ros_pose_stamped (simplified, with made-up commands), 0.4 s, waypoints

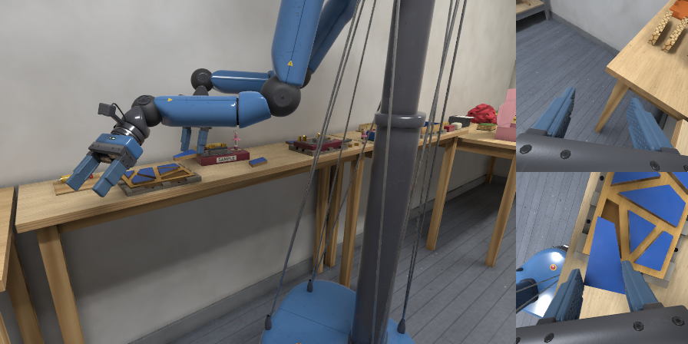R 468 186 93, 1 31 -95, 100 4 2, 52. L 400 587 111, -4 82 -58, 100 5 0, 69. Base. Camera -170 926 325, 45 -84 -31, -88 -47 0
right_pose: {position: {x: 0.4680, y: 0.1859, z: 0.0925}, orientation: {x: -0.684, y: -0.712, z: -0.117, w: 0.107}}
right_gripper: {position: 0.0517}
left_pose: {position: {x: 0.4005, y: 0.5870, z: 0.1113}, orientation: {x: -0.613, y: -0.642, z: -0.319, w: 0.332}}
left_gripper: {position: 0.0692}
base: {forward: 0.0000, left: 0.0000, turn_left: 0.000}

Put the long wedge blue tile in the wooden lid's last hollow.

right_pose: {position: {x: 0.4761, y: 0.2290, z: 0.0516}, orientation: {x: -0.720, y: -0.673, z: -0.122, w: 0.117}}
right_gripper: {position: 0.0418}
left_pose: {position: {x: 0.4002, y: 0.5869, z: 0.1114}, orientation: {x: -0.613, y: -0.642, z: -0.319, w: 0.332}}
